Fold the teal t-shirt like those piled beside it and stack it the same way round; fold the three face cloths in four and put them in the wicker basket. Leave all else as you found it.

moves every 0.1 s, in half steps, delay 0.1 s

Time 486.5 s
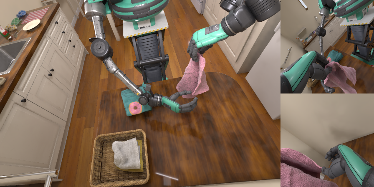C555 R533645333592500539539500408029t515525624i521569625m504569626r488569622l473571610e430606390 L538602352490599503596510472000t521456622i522441627m504448625r487452622l473450609e588590412

hold
hold
hold
hold
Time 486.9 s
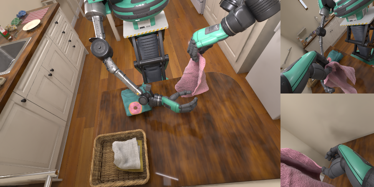C555 R533645333592500539539500408029t515525624i521569625m504569626r488569622l473571610e430606390 L538602352490599503596510472000t521456622i522441627m504448625r487452622l473450609e588590412

hold
hold
hold
hold
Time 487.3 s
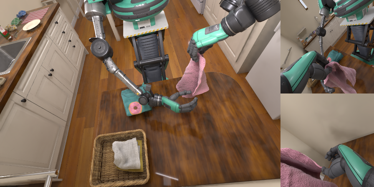C555 R533645333592500539539500408029t515525624i521569625m504569626r488569622l473571610e430606390 L538602352490599503596510472000t521456622i522441627m504448625r487452622l473450609e588590412

hold
hold
hold
hold
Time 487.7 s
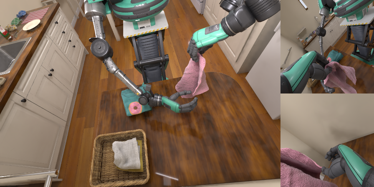C555 R533645333592500539539500408029t515525624i521569625m504569626r488569622l473571610e430606390 L538602352490599503596510472000t521456622i522441627m504448625r487452622l473450609e588590412

hold
hold
hold
hold
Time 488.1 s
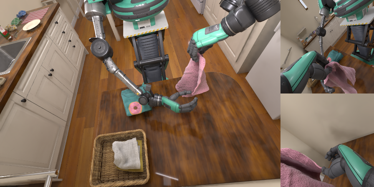C555 R533645333592500539539500408029t515525624i521569625m504569626r488569622l473571610e430606390 L538602352490599503596510472000t521456622i522441627m504448625r487452622l473450609e588590412

hold
hold
hold
hold
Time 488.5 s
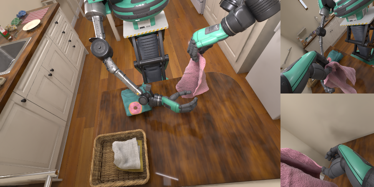C555 R533645333592500539539500408029t515525624i521569625m504569626r488569622l473571610e430606390 L538602352490599503596511472000t521456622i522441627m504448625r487452622l473450609e588590412

hold
hold
hold
hold
